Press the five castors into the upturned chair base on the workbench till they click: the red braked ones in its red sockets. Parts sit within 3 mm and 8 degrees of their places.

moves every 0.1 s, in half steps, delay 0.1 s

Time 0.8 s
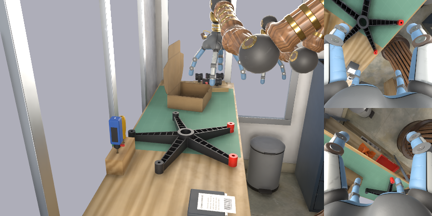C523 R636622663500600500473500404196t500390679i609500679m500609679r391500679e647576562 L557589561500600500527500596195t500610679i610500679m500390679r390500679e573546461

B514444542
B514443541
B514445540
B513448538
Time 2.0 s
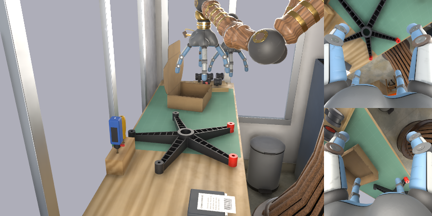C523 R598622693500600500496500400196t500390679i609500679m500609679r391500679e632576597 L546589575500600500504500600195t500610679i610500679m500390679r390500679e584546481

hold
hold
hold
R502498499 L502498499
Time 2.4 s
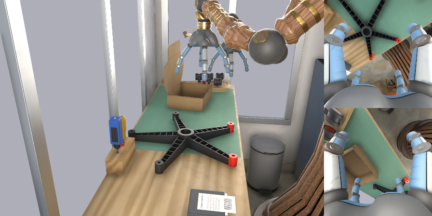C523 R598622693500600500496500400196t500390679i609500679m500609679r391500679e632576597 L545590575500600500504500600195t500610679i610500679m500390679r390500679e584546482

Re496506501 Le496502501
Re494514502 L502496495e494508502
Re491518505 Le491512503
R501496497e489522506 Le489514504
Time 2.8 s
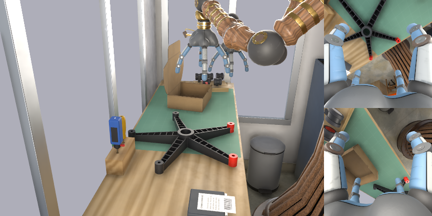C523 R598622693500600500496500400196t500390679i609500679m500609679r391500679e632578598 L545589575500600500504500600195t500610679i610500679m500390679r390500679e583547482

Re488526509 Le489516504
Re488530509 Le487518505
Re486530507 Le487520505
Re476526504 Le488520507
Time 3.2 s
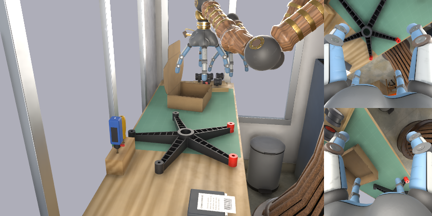C523 R598622693500600500496500400196t500390679i609500679m500609679r391500679e629585599 L545589575500600500504500600195t500610679i610500679m500390679r390500679e581552483

Re457514494 Le487518505
Re445506490 Le487518505
Re448502491 Le489516506
Re459502493 L503500497e491512503
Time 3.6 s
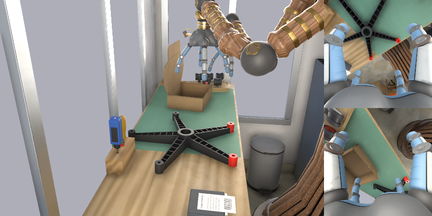C523 R598622693500600500496500400196t500390679i609500679m500609679r391500679e620587598 L545589575500600500504500600195t500610679i610500679m500390679r390500679e578556483

Re468500494 L504500499e490506502
R504500499 Le492502501
hold
hold
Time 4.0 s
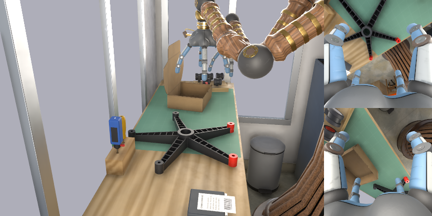C523 R599622693500600500496500400196t500390679i609500679m500609679r391500679e616588597 L545589575500600500504500600195t500610679i610500679m500390679r390500679e577557484

R502498499 L504500492
R502500516503506501500t500506500i494500500m500494500r506500500e484494510 L508500469e502500471
R505500537504512505500t500512500i489500500m500489500r511500500e474488522 L511500443e506500445
R507500555505516507500t500511500i489500500m500489500r511500500e469486537 L516498414e513500419
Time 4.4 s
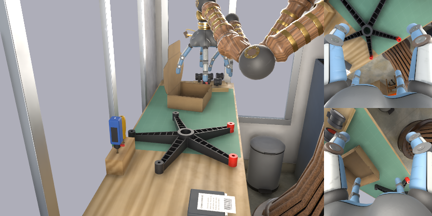C523 R599622697499600501492501400188t500396679i604500679m500604679r396500679e613586600 L547589569500600500504500600195t500610679i610500679m500390679r390500679e578558477

R508500569507520508500t500509500i489500500m500489500r511500500e469484545 L520498395e520496401
R508502576507522508500t500506500i489500500m500489500r511500500e470482547 L521498388e516476386
R508504576507522508500t500505500i489500500m500489500r511500500e472482546 L521498388e510448375
R506506575507522508500t500505500i489500500m500489500r511500500e474482546 L520498389e510428369
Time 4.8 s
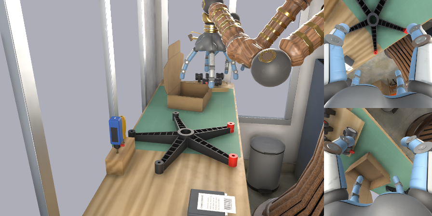C523 R600623714494600505476503403163t500407679i590500679m500590679r410500679e606583611 L551589546499600500504500600195t500610679i610500679m500390679r390500679e582553452

R506508575510522509500t500507500i489500500m500489500r511500500e477482542 L521500388e520420372
R506508576510522509500t500508500i489500500m500489500r511500500e479482542 L521500386e536440383
R507508574510522509500t500508500i489500500m500489500r511500500e481482543 L521498386e545442390
R507510574509522507500t500508500i489500500m500489500r511500500e484482544 L521498388e557454399
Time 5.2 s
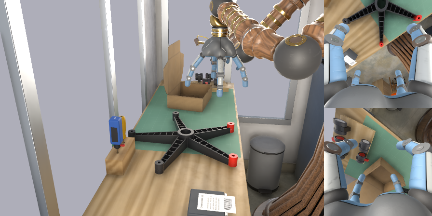C523 R601625730489599511460506409142t500416679i577500679m500577679r423500679e601578622 L555590522499600500504500600195t500610679i610500679m500390679r390500679e590539426

R506512575509522507500t500509500i489500500m500489500r511500500e486480543 L521498388e570474411
R506514575510522509500t500509500i488500500m500488500r512500500e490482544 L521498388e580488420
R506514575510522509500t500509500i488500500m500488500r512500500e492482543 L520498391e582488428
R507516574507524508500t500509500i488500500m500488500r512500500e493482545 L520500391e584486433
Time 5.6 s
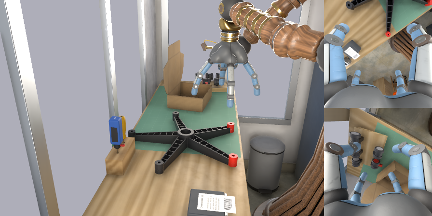C523 R602628747486597518445507417118t500426679i563500679m500563679r437500679e599574633 L559589498500600501504499600195t500610679i610500679m500390679r390500679e608535407

R506516575507524508500t500511500i487500500m500488500r513500500e495482544 L520500391e587486439
R506516575510522509500t500512500i487500500m500487500r513500500e496482542 L522498390e589484445
R505516573510522509500t500512500i494500500m500494500r506500500e498482541 L522498390e591482450
R505520573509522507500t500513500i494500500m500494500r506500500e500484542 L520500391e589480457
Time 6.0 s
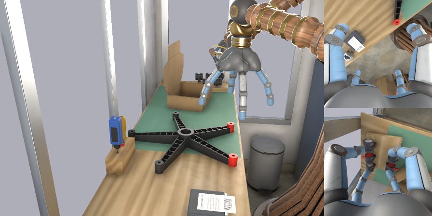C523 R602631764484596525431507428090t500440679i550500679m500550679r450500679e598569644 L563589474500600501504500600195t500610679i610500679m500390679r390500679e629532394

R504522571509522507500t500513500m500496500e505484543 L520500391e586480463
R505526560507520508500t500504499i491500498m500491498r509500498e506490534 L521500393e587480469
R504530545506516506500t500513495i477500492m500477492r523500492e509494524 L521498393e582480475
R501528527506512504500t500503499i497500499m500497499r503500499 L520498391e580480480
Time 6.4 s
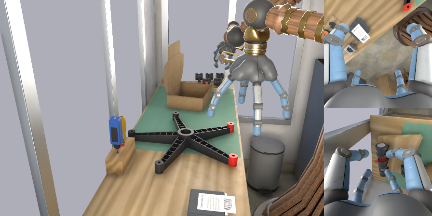C523 R603637777483594531421506439069t500452678i540500677m500540677r460500677e599566653 L568590451500600500504500600195t500610679i610500679m500390679r390500679e650527386

R500524513506510504500t500502501i506500502m500506502r494500502 L522500390e576482486
R501518504 L522500390e570480488
R500508500503502501500 L518498398e559482492
R500502500 L512498438e532488495
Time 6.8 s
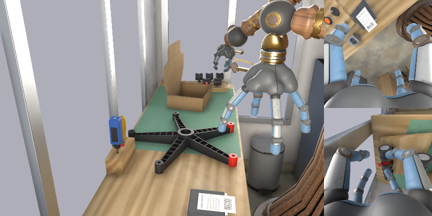C523 R603641779483593534418506442072t500454679i545500679m500545679r455500679e600567654 L572589427500600500504500600195t500610679i610500679m500390679r390500679e667523384

Ri501500500r499500500 L506500481
hold
hold
hold
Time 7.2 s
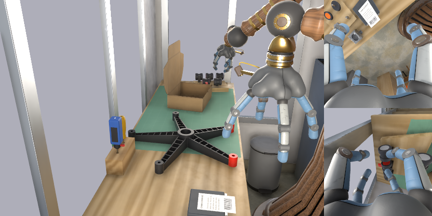C523 R603641779483592534418506443073t500454679i546500679m500546679r454500679e600567653 L572590425500600500504500600195t500610679i610500679m500390679r390500679e668523383

hold
R504498499 L504498501
R506498498 L506498500
R504498499
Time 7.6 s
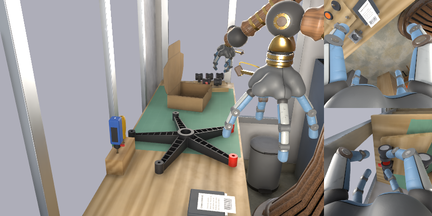C523 R603641779483592534418506443073t500454679i546500679m500546679r454500679e600567653 L573590425500600500504500600195t500610679i610500679m500390679r390500679e668523383

hold
hold
R495516493
R491534486
R494544489 L502498499
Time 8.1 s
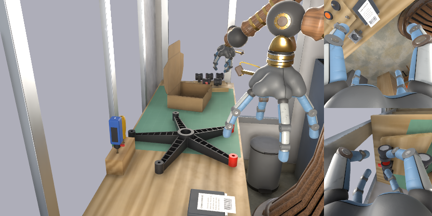C523 R602643778483592534418506443073t500454679i546500679m500546679r454500679e601569652 L573590425500600500504500600195t500610679i610500679m500390679r390500679e668523383

R501544496e510508503
R503542501e509504507
R503536501
R502528499
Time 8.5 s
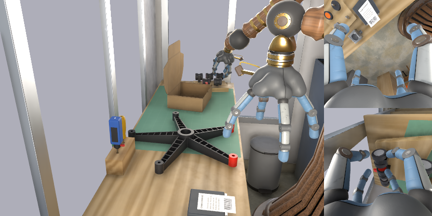C523 R602653777483593534418506443073t500454679i546500679m500546679r454500679e603571652 L573589424500600500504500600195t500610679i610500679m500390679r390500679e668523383

R502516499
R502508499
hold
hold
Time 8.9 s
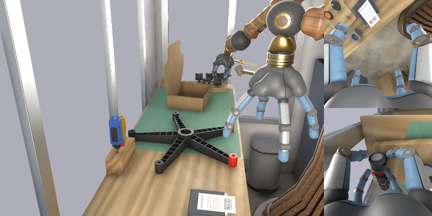C523 R602656777483592534418506443073t500454679i546500679m500546679r454500679e604572652 L573589424500600500504500600195t500610679i610500679m500390679r390500679e668523383

hold
Rt500505500i495500500m500495500r505500500
R502502499
Rt500505500i495500500m500494500r505500500
Rt500505500i495500500m500494500r505500500
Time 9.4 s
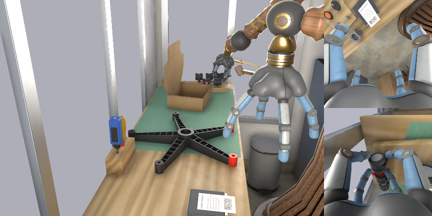C523 R602657777483592534418506443064t500458679i542500679m500541679r458500679e605572652 L573589424500600500504500600195t500610679i610500679m500390679r390500679e668523383

Rt500505500i495500500m500494500r505500500
Rt500501500i495500500m500499500r505500500
Ri499500500r506500500
Rt500506497i492500497m500490496r508500497
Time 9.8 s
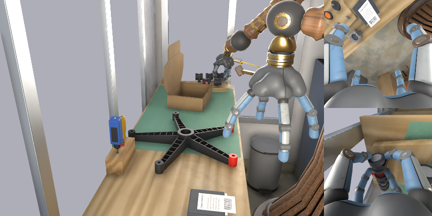C523 R602657777483592534418506443061t500460679i539500680m500540680r462500680e605572652 L573589424500600500504500600195t500610679i610500679m500390679r390500679e668523383

Rt500517493i478500490m500476490r521500490
Rt500525489i466500482m500465482r533500482
R503496501t500525488i464500480m499463480r535500480
R504486501i465501481m499464481r533499482
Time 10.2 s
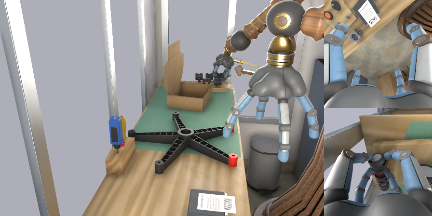C523 R602657777483592534418506443053t500464678i536499678m501537678r466501678e605572652 L573589425500600500504500600195t500610679i610500679m500390679r390500679e669523383

R504472501r532498482
R504448499m498465482e482484498
R500426494499498498500e472478493
R488406468499494498500e465484468
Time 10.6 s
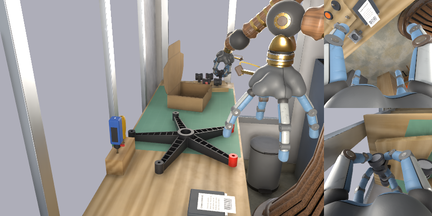C523 R602646777483592534419506442052t500464678i536499678m502536678r466501677e601569651 L573589425500600500504500600195t500610679i610500679m500390679r390500679e669522383

R474400435498490501500e463494439
R460430402500484500500e474510410
R450472380500478500500i465503481m497466482r532497483e490526389
R448494372500476500500e502530382
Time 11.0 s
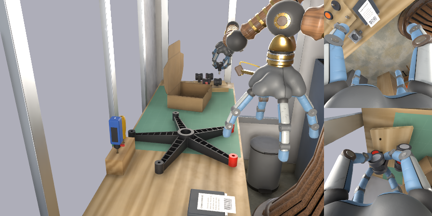C523 R594632758479592533425506434052t500464678i536499678m502536678r466501678e596571632 L573589424500600500504500600195t500610679i610500679m500390679r390500679e668523383

R450500373497478499500e507526385
R449502376497478499500e501510389
R449504376498476501500e502502389
R449502376498476501500e511502390
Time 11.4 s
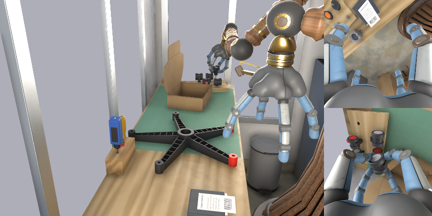C523 R583632730474592530437507422052t500464678i536499678m501536678r466501678e597575606 L573589424500600500504500600195t500610679i610500679m500390679r390500679e668522383

R451502375497476499500i465504481m496466482r532497483e522504394
R448502374497476499500e526500395
R448502372497476499500e529494396
R447500370498476501500e533490397
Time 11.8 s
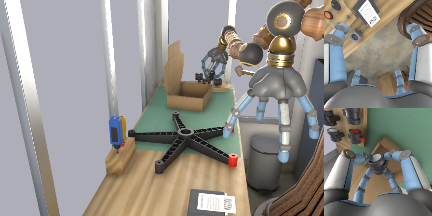C523 R571632703470592525452508413052t500464678i536500678m500536678r465500678e603575582 L573590424500600500504500600195t500610679i610500679m500390679r390500679e668522383

R446500368498476501500e536486398
R445502365497476499500e539482401
R444502363497474499500e542478404
R445500365500474500500e544474410
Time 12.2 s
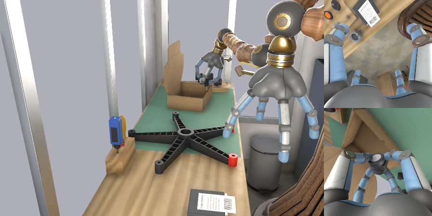C523 R559632673466592519468508406052t500464678i536500678m500536678r465500678e613572560 L573590424500600500504500600195t500610679i610500679m500390679r390500679e668523383

R445500365500476500500e547474417
R445502365497476499500e546474426
R446500367497476499500e545474435
R446500367500476500500r532496483e544474439
